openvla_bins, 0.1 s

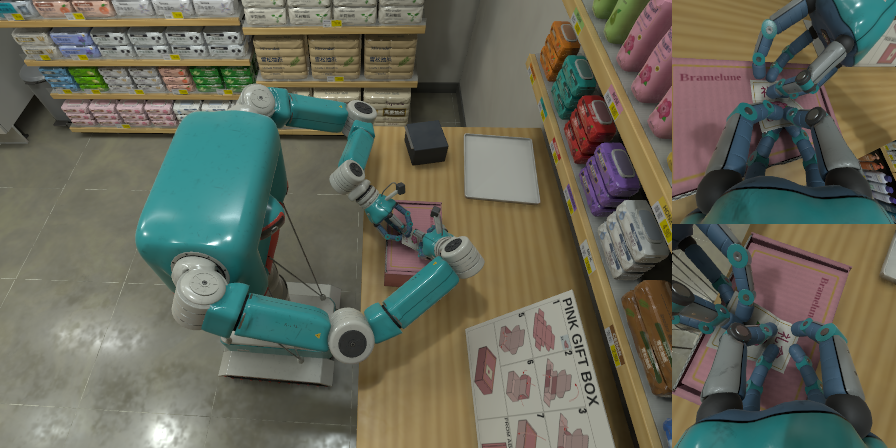R 237 39 1072, -14 -15 98, 84 50 20, 23, tips 0 -19 123, 20 0 124, 0 17 122, -18 0 123. L 182 25 1069, 72 67 19, 19 7 -98, 0, tips 0 6 122, 10 0 120, 0 -7 123, -10 0 120. Base. Camera 1891, -5 -54 -84

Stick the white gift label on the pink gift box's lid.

128 128 128 128 128 128 52 128 128 128 128 128 128 128 128 128 128 128 128 128 128 128 128 128 128 0 128 128 128 128 128 128 128 128 128 128 128 128 128 128 128
